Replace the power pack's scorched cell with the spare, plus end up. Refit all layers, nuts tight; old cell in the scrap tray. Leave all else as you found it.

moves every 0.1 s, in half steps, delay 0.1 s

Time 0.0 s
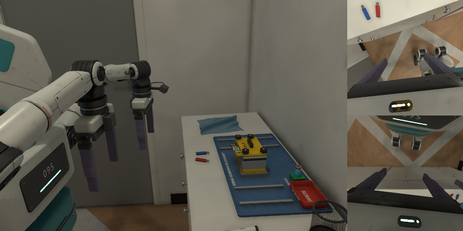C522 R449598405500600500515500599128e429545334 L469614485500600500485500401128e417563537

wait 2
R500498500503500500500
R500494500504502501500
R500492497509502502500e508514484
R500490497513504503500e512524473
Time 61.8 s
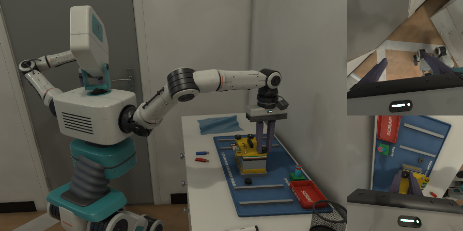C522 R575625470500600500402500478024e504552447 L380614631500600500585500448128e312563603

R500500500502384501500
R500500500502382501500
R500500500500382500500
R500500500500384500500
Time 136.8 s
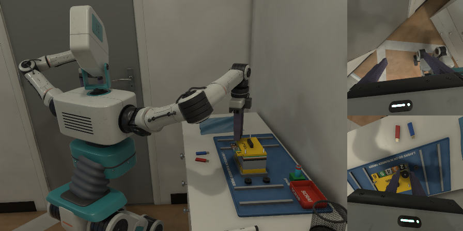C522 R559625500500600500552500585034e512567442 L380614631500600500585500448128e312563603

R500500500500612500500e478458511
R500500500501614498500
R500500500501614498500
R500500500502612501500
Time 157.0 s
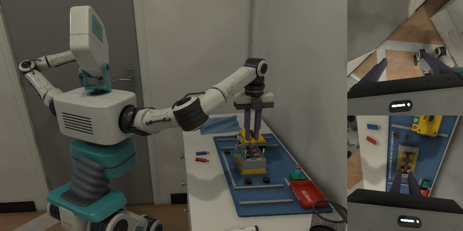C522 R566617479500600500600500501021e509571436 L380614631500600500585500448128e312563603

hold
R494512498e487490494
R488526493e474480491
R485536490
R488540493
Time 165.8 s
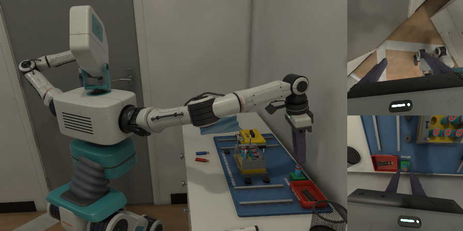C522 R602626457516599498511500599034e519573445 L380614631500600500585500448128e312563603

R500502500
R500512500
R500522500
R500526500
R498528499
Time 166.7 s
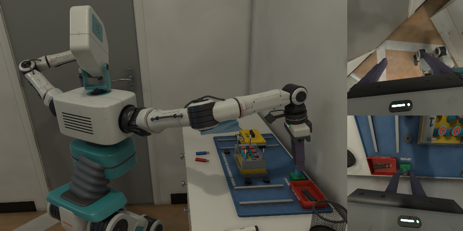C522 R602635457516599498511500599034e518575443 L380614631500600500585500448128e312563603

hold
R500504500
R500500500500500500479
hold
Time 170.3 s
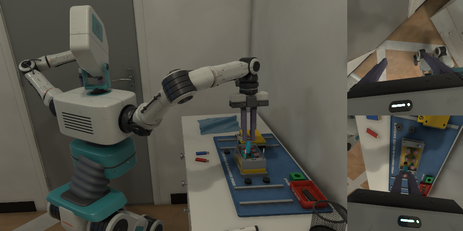C522 R563616477500599485600500501017e501552444 L380614631500600500585500448128e312563603

hold
R500514500
R500530500501500498500
R501538498
R500540500
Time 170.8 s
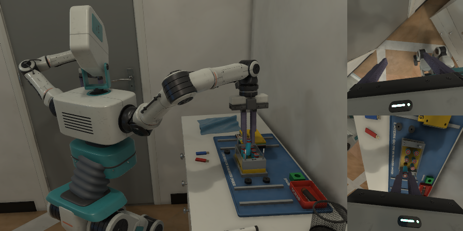C522 R563620477501599485600499501017e501553443 L380614631500600500585500448128e312563603

R500536500
R500530500
R500522500
R500516500
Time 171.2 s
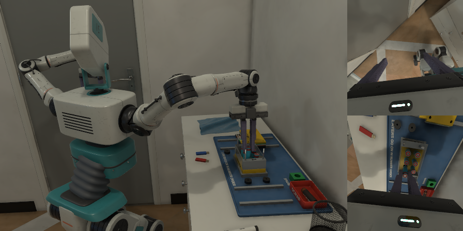C522 R563628477501599485600499501017e502556442 L380614631500600500585500448128e312563603

R500514500
R500512500
R500508500
hold
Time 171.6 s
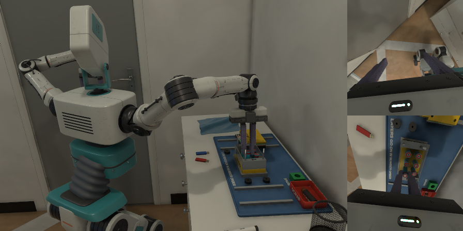C522 R563631477501599485600499501017e503556441 L380614631500600500585500448128e312563603

hold
hold
R500506500
R500514500
R500516500
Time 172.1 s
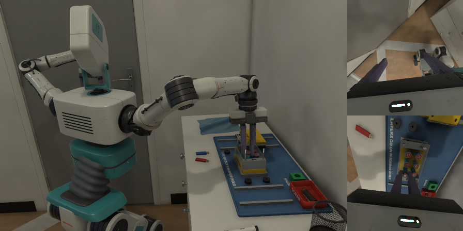C522 R563632477501599485600499501017e503557441 L380614631500600500585500448128e312563603

R500514500500500500510
R500510500500500500503
hold
hold
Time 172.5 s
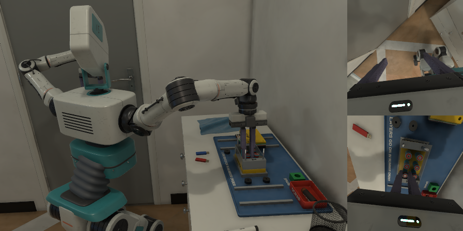C522 R563635477501599485600499502017e503557441 L380614631500600500585500448128e312563603

hold
hold
R500484500
R500468500
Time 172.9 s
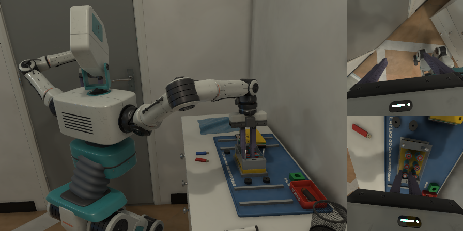C522 R563635477501599485600499502020e503557441 L380614631500600500585500448128e312563603

R500458500
R500454500
R500452500
R500450503500506500500
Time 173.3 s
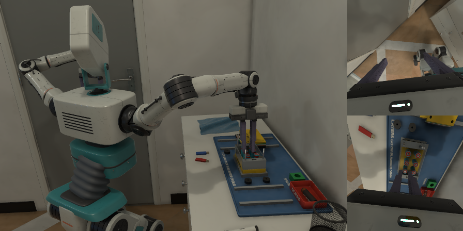C522 R563626477501599485600499502020e502555442 L380614631500600500585500448128e312563603

R503450515500534500500
R506456533503566500540
R511474559504582498540
R517492581504588498540
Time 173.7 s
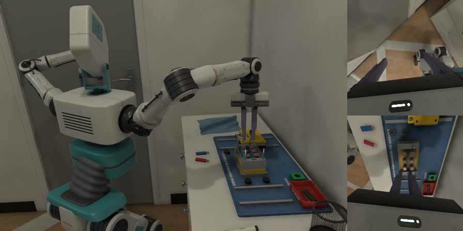C522 R564616480498599486597499475020e503551447 L380614631500600500585500448128e312563603

R521502597504594498540e545486565
R524502603504598495540e542490565
R526502604504600495540e540496561
R526500604502600494530e535496562
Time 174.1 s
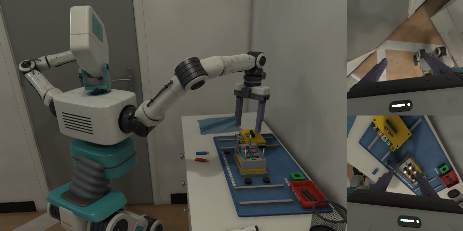C522 R568615501492599493557499418092e512547462 L380614631500600500585500448128e312563603

R527500602502600494500e531500559
R527500602501600493500e531508557
R527502602501602493500e531512559
R527506600501602493500e528512564
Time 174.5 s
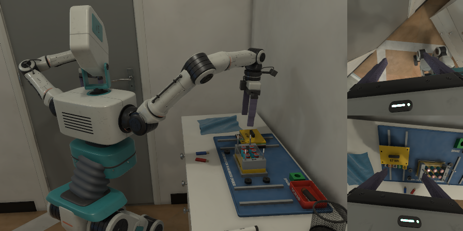C522 R573615524493600499483498401122e520547476 L380614631500600500585500448128e312563603

R526518588499604494500e526516557
R521534572497606495500e524522546
R516554547497604495500e522522531
R510568529498596496500e511514522
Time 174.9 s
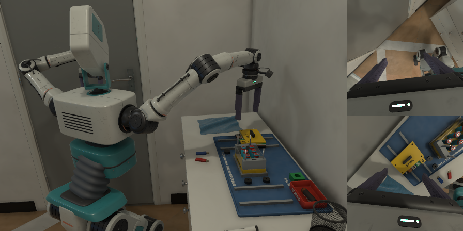C522 R578619543498600501417499444122e526551490 L380614631500600500585500448128e312563603

R504558514500572497500e506506515
R500540503498544499500
R500520500500522500500
hold
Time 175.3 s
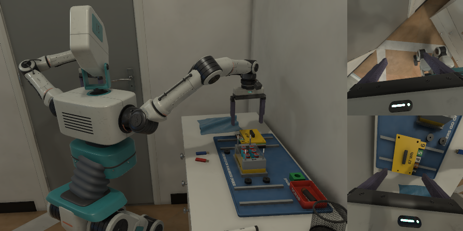C522 R580632547500600500400500496122e528553494 L380614631500600500585500448128e312563603

hold
hold
hold
R500518500
R500538500
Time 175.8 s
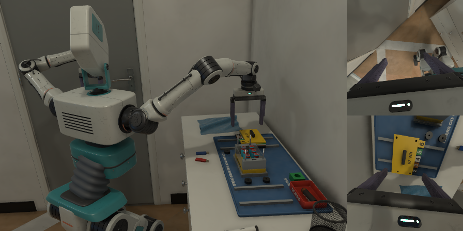C522 R580632547500600500400500499122e528553494 L380614631500600500585500448128e312563603

R501548498
R500544500
R500534500
R500522500
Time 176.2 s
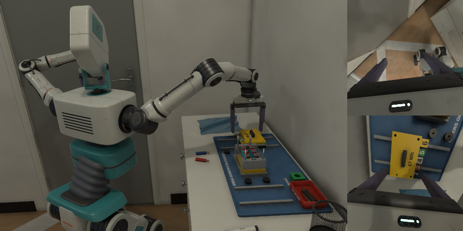C522 R580641547500600500400500499122e530555495 L380614631500600500585500448128e312563603

R498518499
R498516499
hold
R502502501
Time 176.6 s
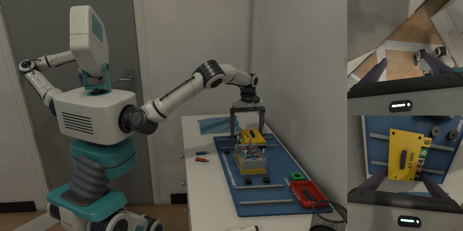C522 R580646547500600500400500499122e531556495 L380614631500600500585500448128e312563603

R502500501500500500486
hold
hold
hold
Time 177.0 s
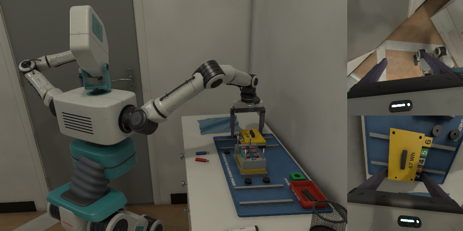C522 R580646547500600500400500499118e531557495 L380614631500600500585500448128e312563603

R500500500500500500490
hold
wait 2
R500494500500500500491
R498486499
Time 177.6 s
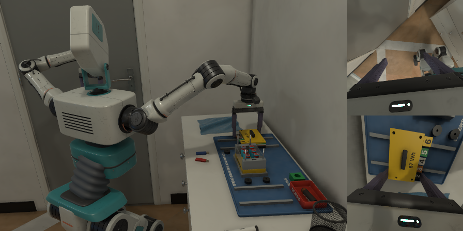C522 R580646547500600500400500499105e531557495 L380614631500600500585500448128e312563603

R500476500
R500468500
R500468500
R498474499
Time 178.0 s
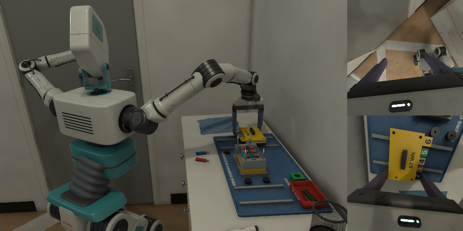C522 R580642547500600501400500499105e530555494 L380614631500600500585500448128e312563603

R500484500498500499500
hold
hold
hold
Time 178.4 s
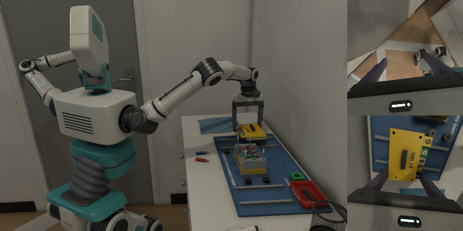C522 R580639547500600500400500499105e529554494 L380614631500600500585500448128e312563603

R500480500
R500460500
R499442502e493492496
R498434499e498498490
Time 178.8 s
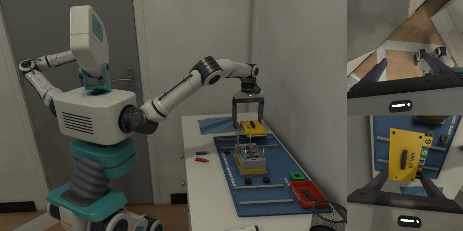C522 R580633547500600500400500499105e528553494 L380614631500600500585500448128e312563603

R498430493e495492491
R494430485
R490438471
R484450456
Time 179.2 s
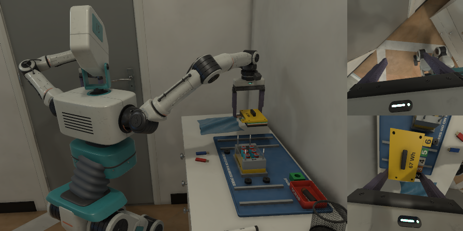C522 R579618545500600501400500499105e527551491 L380614631500600500585500448128e312563603

R482468444
R480482437
R476492434
R478496433
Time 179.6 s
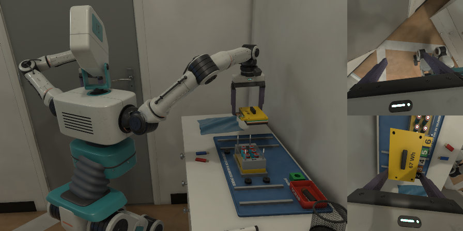C522 R575612532500600501400500499105e523549480 L380614631500600500585500448128e312563603

R478498433
R478498433
R478496433
R476496431
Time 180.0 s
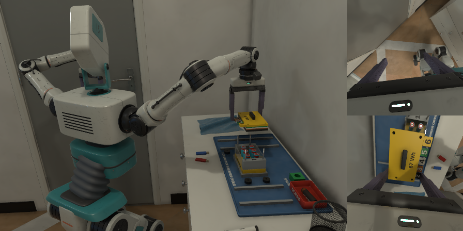C522 R570612517500600501400500499105e518550465 L380614631500600500585500448128e312563603

R476498431
R478502435
R483514445
R486528457
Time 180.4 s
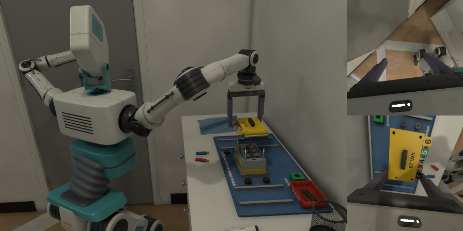C522 R566613502500600501400500499105e512553452 L380614631500600500585500448128e312563603

R491530477
R496522492
R498510499
hold
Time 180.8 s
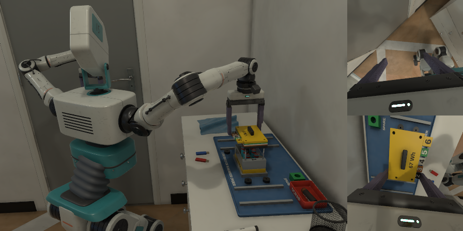C522 R564619498500600500400500499105e509556447 L380614631500600500585500448128e312563603

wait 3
R500500500
R502502501
R500510500
R500514500
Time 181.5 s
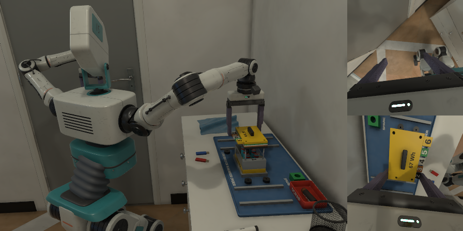C522 R564620498500600500400500499105e509556447 L380614631500600500585500448128e312563603

R500508500
hold
hold
R500506500
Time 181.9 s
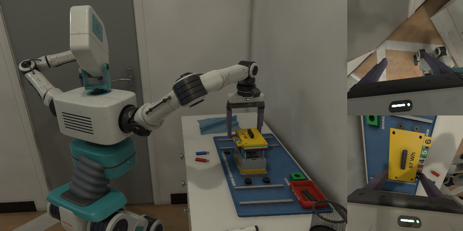C522 R564622498500600500400500499105e509556447 L380614631500600500585500448128e312563603

R500514500
R498516499
R498514499
hold
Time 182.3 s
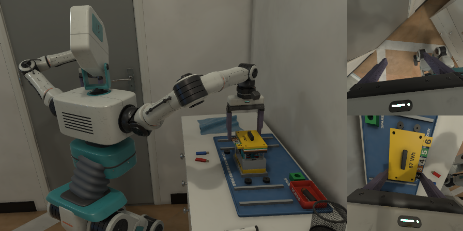C522 R564625498500600500400500499105e509557446 L380614631500600500585500448128e312563603

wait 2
R500498500
hold
R500500500
R500502500
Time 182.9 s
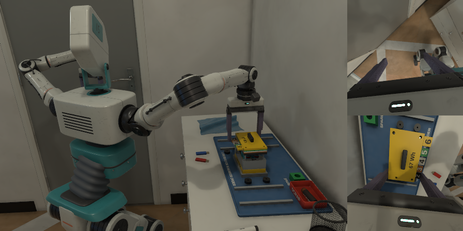C522 R564626498500600500400500499105e510557446 L380614631500600500585500448128e312563603

R500510500
R500518500
R500518500
R498512499
